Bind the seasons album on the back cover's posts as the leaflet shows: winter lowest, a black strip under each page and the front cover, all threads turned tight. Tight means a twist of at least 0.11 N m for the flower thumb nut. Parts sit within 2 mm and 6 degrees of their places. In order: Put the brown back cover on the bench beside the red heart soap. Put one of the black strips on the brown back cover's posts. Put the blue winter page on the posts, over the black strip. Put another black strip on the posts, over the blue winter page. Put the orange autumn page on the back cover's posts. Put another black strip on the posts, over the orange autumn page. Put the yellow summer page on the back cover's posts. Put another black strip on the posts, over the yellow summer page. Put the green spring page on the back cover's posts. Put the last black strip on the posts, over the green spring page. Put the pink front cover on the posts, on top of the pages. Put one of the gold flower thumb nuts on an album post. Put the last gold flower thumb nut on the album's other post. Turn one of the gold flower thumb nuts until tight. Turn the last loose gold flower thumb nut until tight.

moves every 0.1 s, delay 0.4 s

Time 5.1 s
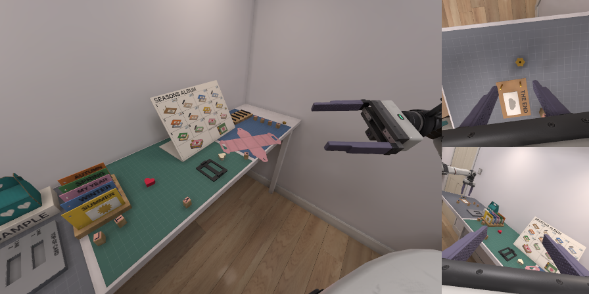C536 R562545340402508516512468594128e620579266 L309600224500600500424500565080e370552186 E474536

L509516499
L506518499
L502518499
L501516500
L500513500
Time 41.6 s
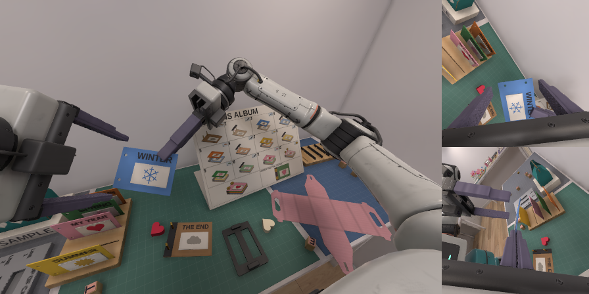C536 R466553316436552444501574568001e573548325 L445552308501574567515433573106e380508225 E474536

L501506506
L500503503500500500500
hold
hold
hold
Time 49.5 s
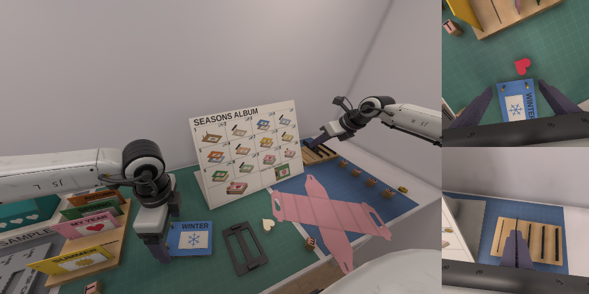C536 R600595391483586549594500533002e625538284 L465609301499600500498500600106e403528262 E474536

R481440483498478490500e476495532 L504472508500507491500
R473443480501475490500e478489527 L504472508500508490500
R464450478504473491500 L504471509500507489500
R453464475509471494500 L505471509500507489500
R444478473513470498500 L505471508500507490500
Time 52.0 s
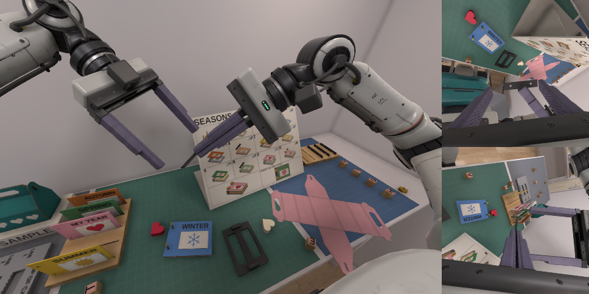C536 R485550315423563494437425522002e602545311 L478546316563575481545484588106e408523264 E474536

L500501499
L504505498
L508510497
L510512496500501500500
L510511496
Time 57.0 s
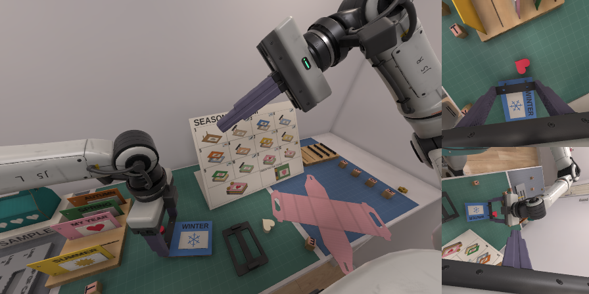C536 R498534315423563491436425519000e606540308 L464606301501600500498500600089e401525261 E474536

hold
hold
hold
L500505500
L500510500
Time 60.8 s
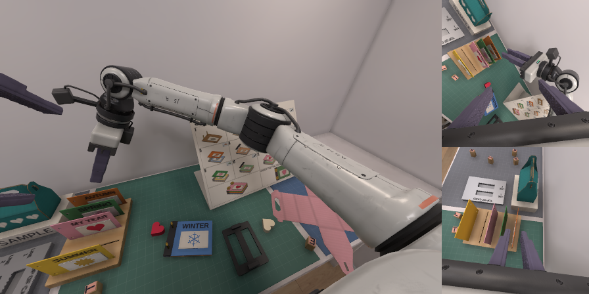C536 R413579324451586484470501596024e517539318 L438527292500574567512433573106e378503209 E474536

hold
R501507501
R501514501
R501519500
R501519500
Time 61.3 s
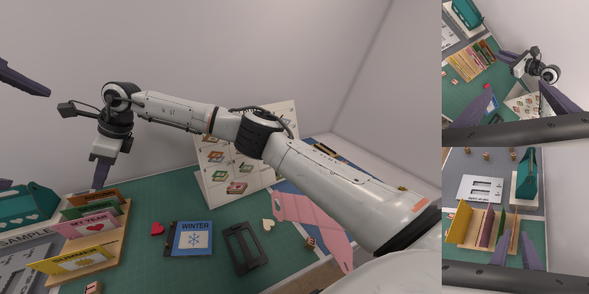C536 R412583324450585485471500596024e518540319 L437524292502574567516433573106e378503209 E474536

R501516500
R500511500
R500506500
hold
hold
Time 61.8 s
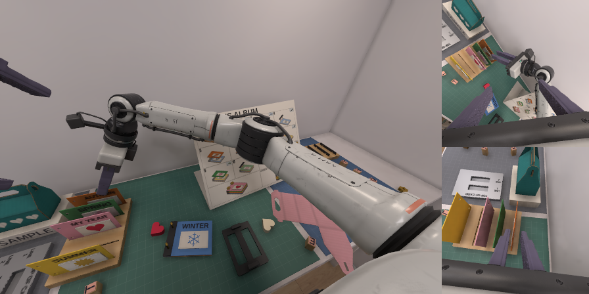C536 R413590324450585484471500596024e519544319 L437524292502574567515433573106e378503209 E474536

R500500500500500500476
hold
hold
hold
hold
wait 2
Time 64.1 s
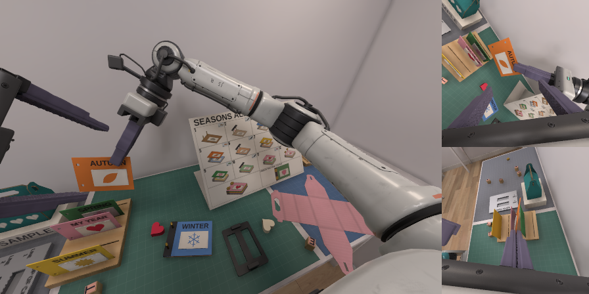C536 R441560320443572460489542590001e549543328 L444545302502574567515433573106e379507221 E474536

R519496497490503500500 L500504504
R508498498495501500500 L499502502
R503500499
hold
hold
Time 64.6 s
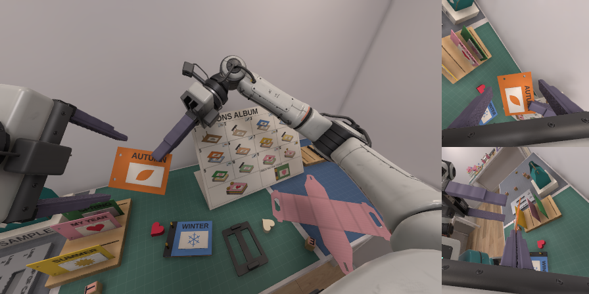C536 R463554316436554446500571571001e569550326 L445552308502574567516433573106e379509225 E474536

L501504505
L501509510500500501500
L501512512
L501511511
L501506507
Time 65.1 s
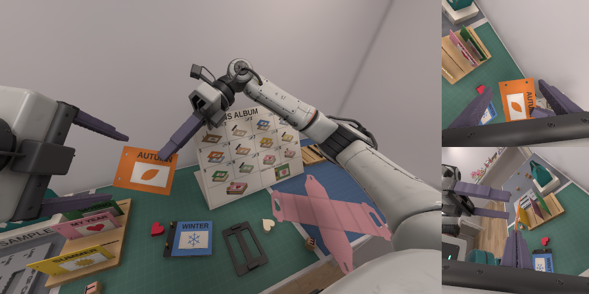C536 R466554316435552444501574568001e571551325 L445552308502574567515433573106e379509225 E474536

hold
hold
L500500499500500501478
L500500500
hold
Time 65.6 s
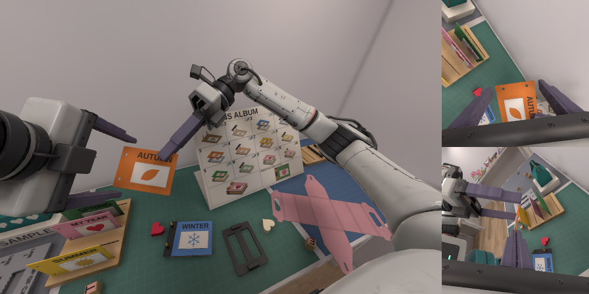C536 R466554316435552444501574568001e571551325 L446557314501574567516434573106e381511229 E474536

hold
hold
hold
hold
hold
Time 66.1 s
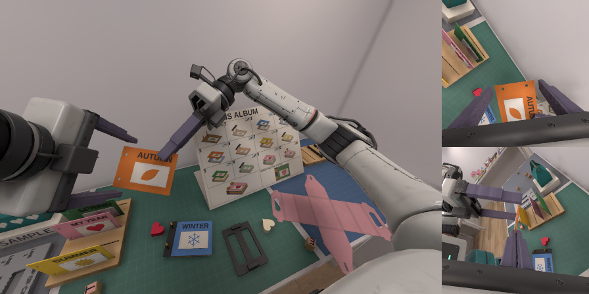C536 R466554316435552444501574568001e571551325 L446557314500574567517434573106e381511230 E474536

hold
hold
hold
hold
R500500500500500499523
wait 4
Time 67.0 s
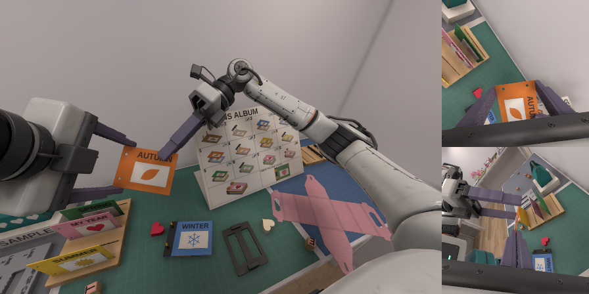C536 R466554316435552444501574568001e571551325 L446557314500574567517434573090e381511230 E474536

hold
hold
R500500500
R503498502 L499501500
R508494507 L498502499e499498496
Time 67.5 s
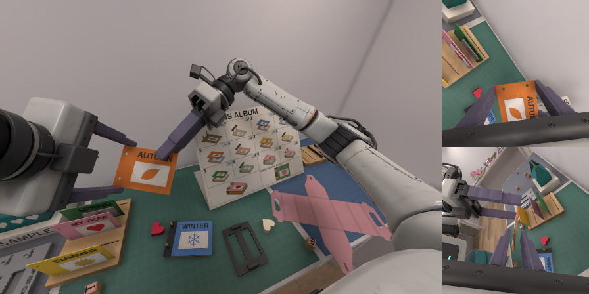C536 R466554316435552444502574568024e571551325 L446557314500574567517434573090e381511230 E474536

R519489516501503499500 L498503497
R533485525504507497500 L497505495499499499500
R546485531509512495500 L499508495498499499500
R554489535513517492500 L503510495495499500500
R559494536513520490500 L507512496493498500500
R561498535513520489500 L510515496492498499500
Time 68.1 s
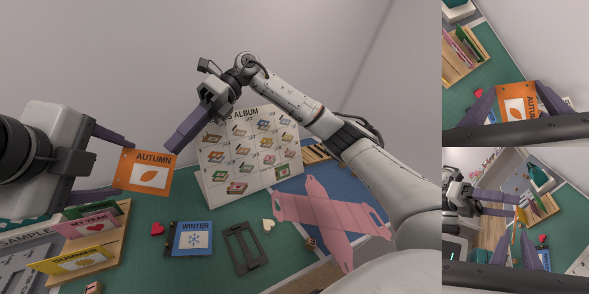C536 R472550321434554447505573568024e574549325 L445558313500574567516434573090e381510229 E474536

R562503533511517488500 L511517495490498499500
R564508530509514488500 L512519494489497499500
R565514528507512488500 L514520495488497499500
R564519524505510487500 L515520494488497499500
R563523522503509487500 L515520494488497499500
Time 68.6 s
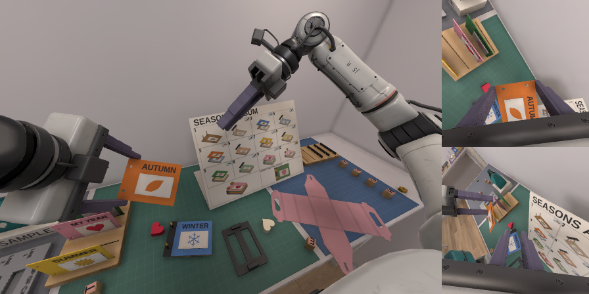C536 R503546340433573484540552576024e596541316 L448565310500581558513442581090e382510233 E474536

R563524522503509488500 L514520494488497499500
R563525523503509489500 L515520494488498498500
R562525524504509490500 L515521493488498498500e515504518
R559525526505509491500 L515520493488497499500
R555524527506510493500 L515519493488497499500
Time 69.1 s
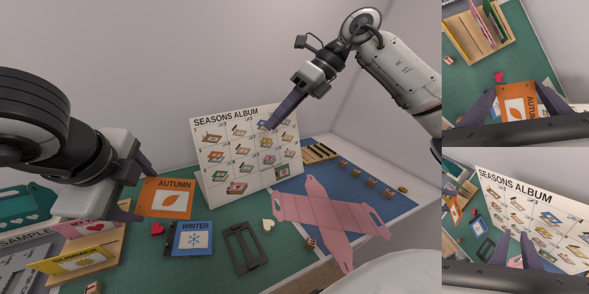C536 R538555353451587505565533569024e611539304 L455576307498592538507462592090e390511244 E474536

R552525529506511494500 L514520494488497499500
R550525531507511496500 L513520494489497499500
R549525532508511497500 L512520495491498499500
R548524533509512498500 L510521496493498499500
R547524534510512498500 L506522497495499499500
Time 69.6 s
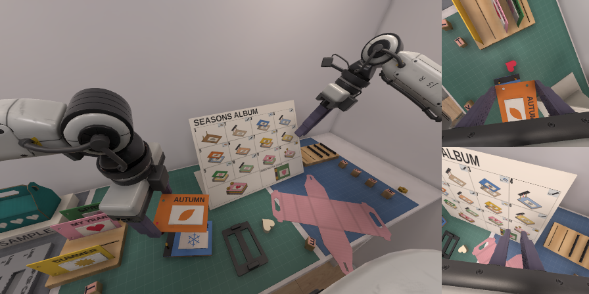C536 R571569367467592520580516558024e620539292 L463587303499599516502484599090e398514254 E474536

R547524534510512499500 L504520499497499499500
R542528531509511499500 L502516500
R535535526507509499500 L501513500499500500500
R523535518505506499500 L500509499
R510527509 L500506500
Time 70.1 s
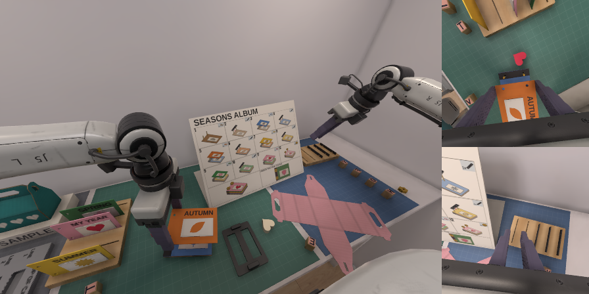C536 R600584387478588542592504539024e624538285 L469599301500600501498499600090e405522262 E474536

R501517502
hold
L500500500
hold
hold
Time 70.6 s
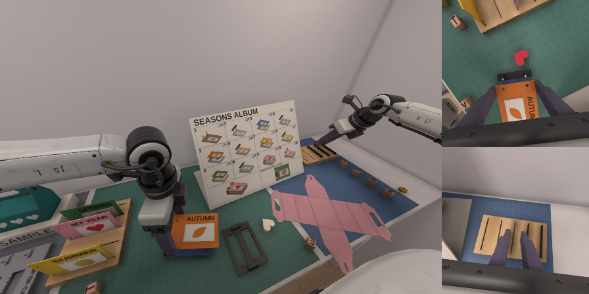C536 R611599394484585549595500531024e624539286 L469604301500600500498500600090e405524263 E474536

hold
R499505501 L495501500
R499511501 L490503500
R498516500 L489504500500501500500
R498517500501500500500 L491504500
R499515500 L495505500
R500510500 L498505500
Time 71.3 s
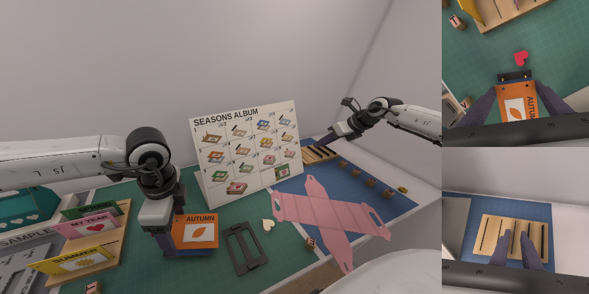C536 R611601394484585550595500530024e624539286 L468604301500600500498500600090e405524263 E474536

R500505500 L500504499
L500504499
hold
hold
hold
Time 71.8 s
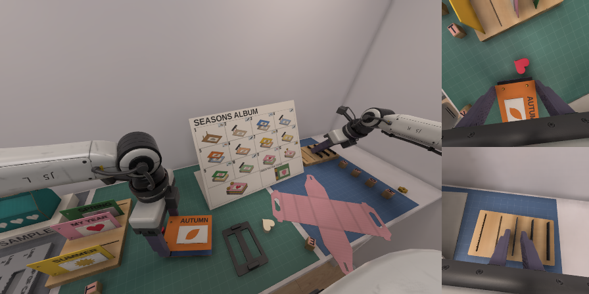C536 R610608395484585550595500530024e623540286 L464607301500600500499500600090e402526261 E474536

R500500500500500500476 L501504500
L501508500
L500510501
L500509501500500501516
L500506500
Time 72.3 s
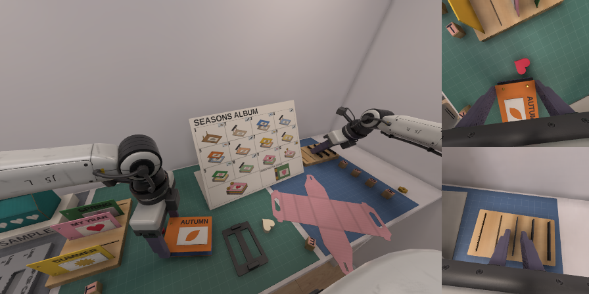C536 R610609395484585550595500530024e623540286 L464608301500600500499500600090e402526261 E474536

L500502500500500500500
hold
hold
hold
R500492500 L500498500
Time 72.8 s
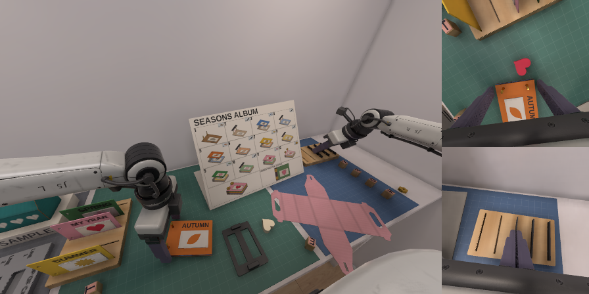C536 R610609395484585550595500530002e623540286 L465612301499600500499500600106e403528262 E474536

R500482500 L500495500
R499468499 L500490500
R496458497499497499500 L500487500
R487449491499490496500 L500482500
R477445485500483493500 L500478500500501499500
R473444481500480491500 L501474502500502496500
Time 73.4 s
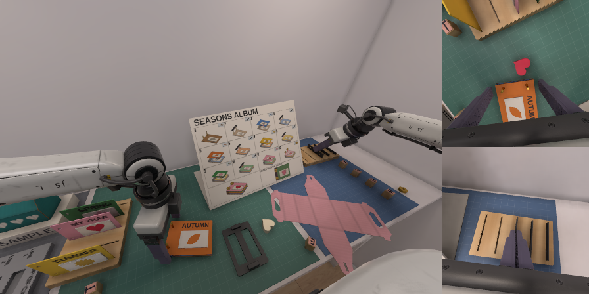C536 R610605395484585550595500530002e624539286 L465611301499600500499500600106e403528262 E474536

R471445480499479491500 L502472505500504494500
R469446480499478491500 L503472507500506492500
R467447479500478491500 L505472508500507491500
R463451477502476492500 L505471509500507490500
R456458475505474493500 L504471509500507490500
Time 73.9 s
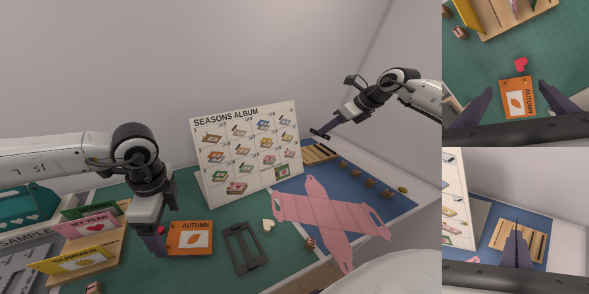C536 R602578389482587547586491550002e624537285 L465601301502600500500500600106e401524260 E474536

R449469473509473496500 L504472508500507489500
R443479471512472498500 L504472508500507489500
R439488470514471500500 L504471508500507490500
R437496470514470502500 L505471508500507490500
R436499469515470503500 L505471508500507490500
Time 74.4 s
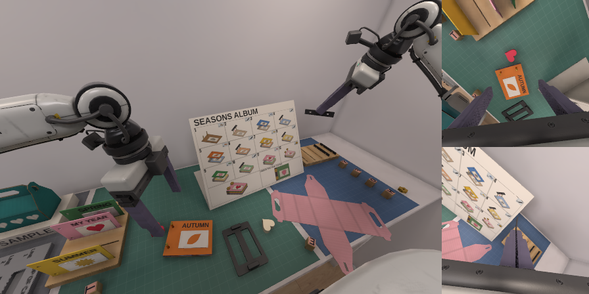C536 R583550376477588541554476581002e619538294 L467585306519598498513499599106e398522257 E474536

R436499468515471504500 L504471508500507490500
R436499467514471504500 L504471507500507490500
R437500466514471504500 L504471507500507490500
R438502464513470503500 L504471508500507490500
R441503463511470502500 L504471508500507490500
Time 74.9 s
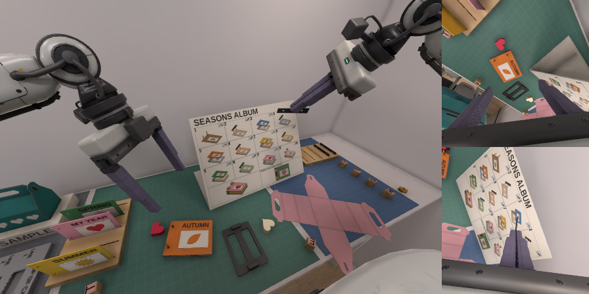C536 R551544360456577546507452587002e623537287 L469569310537593494526496597106e398522257 E474536

R444505462509471502500e487507521 L504471508500507490500
R448507461508472502500 L504473507500507490500
R451509460507472501500e479507530 L508481504500506491500
R453510460506472499500 L512491502500504493500
R458509463505475499500e469508534 L512501501500502496500
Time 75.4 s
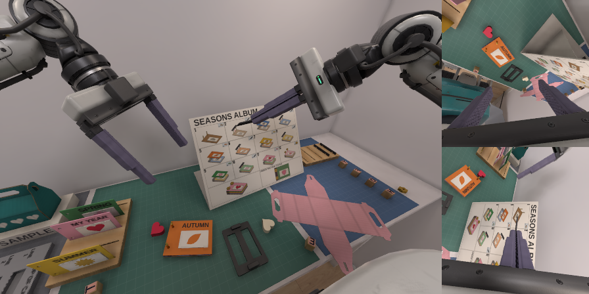C536 R517544342431564533467432565002e622538289 L471552314553584488538490592106e402522260 E474536

R465508468504478499500e470508529 L511507499500501498500
R476505477503485500500e476505520 L508507498
R485503486501491500500e485503512 L504504499
R493501493501496500500 L501502499
hold
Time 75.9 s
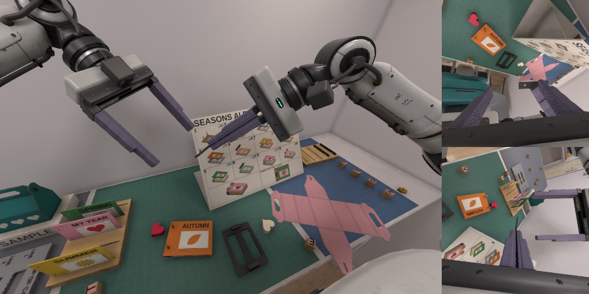C536 R491549320422562502441425531002e609542306 L476545316563576482544484588106e408522264 E474536

R500500500500500500500
hold
L501501500
L505505499500501500500
L509509497
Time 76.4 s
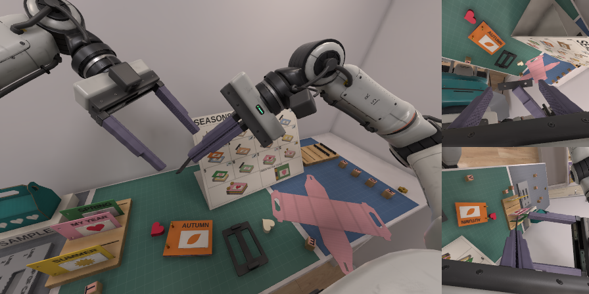C536 R483550313423563491437425519002e601544312 L478546316563575482544484588106e407523264 E474536

L511511496
L509511497501500500478
L506507498
hold
hold
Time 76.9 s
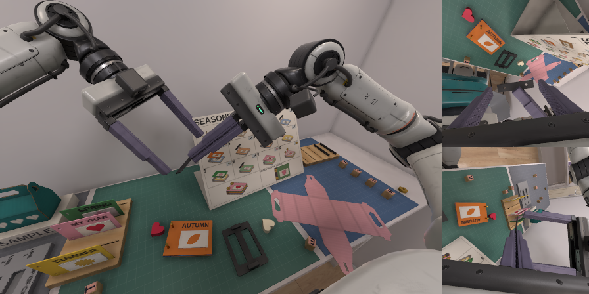C536 R483550313423563491437425519002e601544312 L481549315563575481545484588106e407524264 E474536

hold
hold
hold
R500500500500500500522
hold
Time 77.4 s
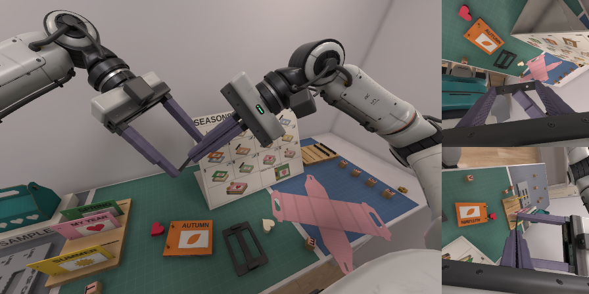C536 R483550313423563491437425519002e601544312 L483551314563575482545483588089e407526264 E474536

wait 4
R501500501500500500476 L498503500
R503499501 L493508499500500501500
R505496501 L490516497500497505500
R507494500 L490523494500492510500
R510491501 L490531490500488515500
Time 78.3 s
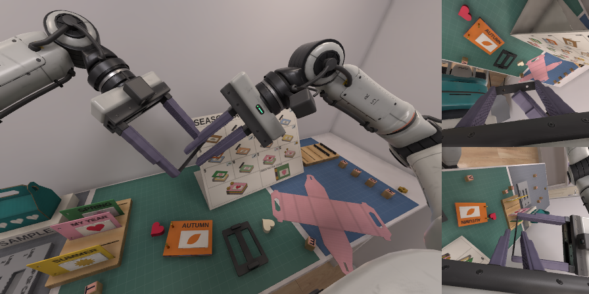C536 R483550313423563491437425519024e601544312 L483551314563575482545483588089e407526264 E474536

R514488502 L488540488500485520500
R516485502 L486545487499484523500
R517482501 L485545486499483524500
R515481501 L485545486500483524500
R513482502 L485544485500483524500
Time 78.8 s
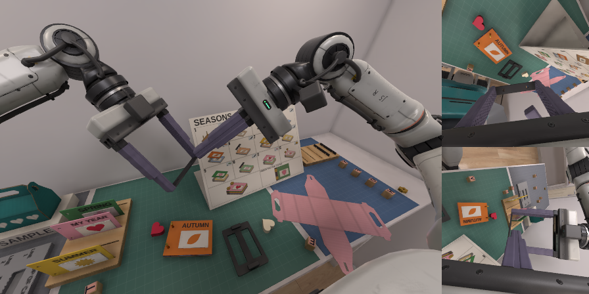C536 R488547314423563491437425519000e604542310 L478564311551586490535490593089e399525259 E474536

R511485502 L487543487500485520500
R508487501 L491544491500490514500
R505490500 L495538495500494508500
R503494501 L498526498
R502497501 L500514500
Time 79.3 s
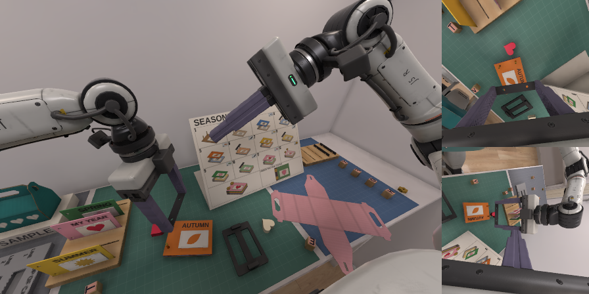C536 R495538315423563491437425519000e607540308 L470587304514599499509500600089e401520259 E474536

L500506500
hold
hold
L496500499
L491502499
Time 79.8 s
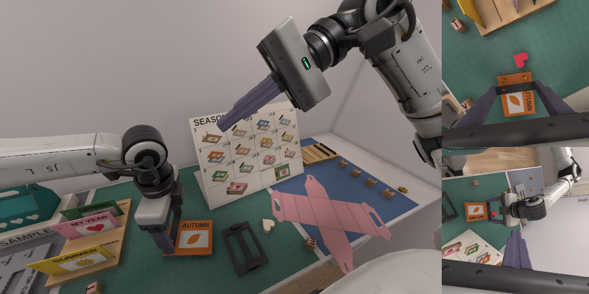C536 R498534315423563491437425519000e607539308 L468604301500600500498500600089e405523262 E474536

L490503500
L493504500
L496505500
L498505500
L500505500
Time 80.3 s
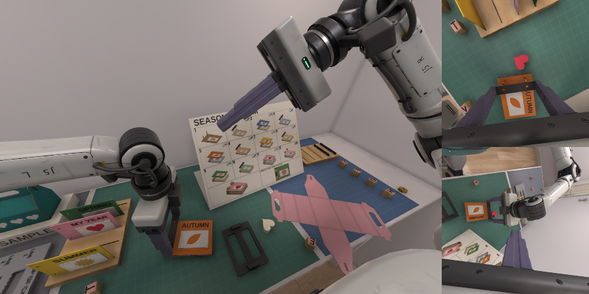C536 R498534315423563491437425519000e607539308 L466604301500600500498500600089e403523261 E474536

L500504500
hold
hold
hold
L500504500
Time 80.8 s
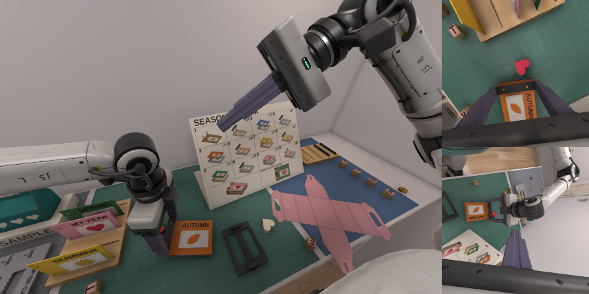C536 R498534315423563491437425519000e607539308 L464607301500600500498500600089e402525261 E474536

L500508500
L500510500
L500509500500500500517
hold
hold
L501500500
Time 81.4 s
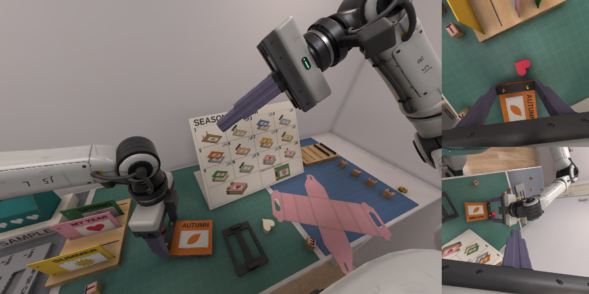C536 R498534315423563491437425519000e607539308 L464609301500600500498500600089e402526261 E474536

hold
hold
hold
L500493500
R499500499500500500524 L499483500
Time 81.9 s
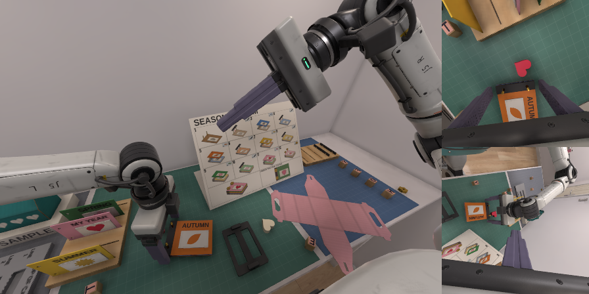C536 R498534315423563491437425519000e607539308 L464611301500600500498500600106e402527261 E474536

R496501498500503500500 L495468498502501500500
R490503497500506500500 L491456495504501500500
R481507494499511499500 L483451491508502501500
R472511491499517498500 L477452487511503501500
R463513487499523498500 L474453485512503501500e473475459
R457515485498527498500 L473454485511502501500e476478457
